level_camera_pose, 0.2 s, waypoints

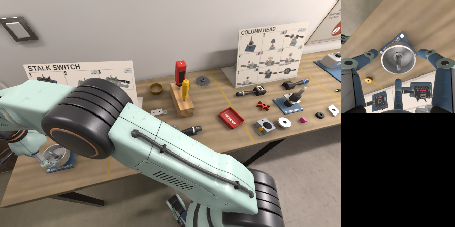R -453 537 205, 0 100 0, -60 0 80, 98, tips 0 -57 146, 49 28 146, -49 29 146. Base. Head -33 54. Camera 1466, 0 81 59, 100 0 0
R387634301500600500440500580098t500500500i500500500m500500500 B500500500 E500500

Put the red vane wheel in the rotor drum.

R387627301 E501500
